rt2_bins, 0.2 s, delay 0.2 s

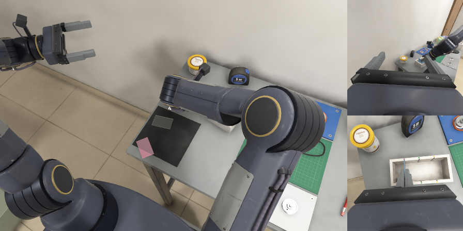R 534 21 49, 55 -10 -83, -19 -98 0, 1. L 452 349 262, 68 -73 -7, -73 -68 -3, 110. Camera 101 -177 751, 41 31 -86, 48 -87 -9

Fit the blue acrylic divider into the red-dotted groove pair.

0 128 128 127 128 128 128 254 128 128 128 128 128 128 0
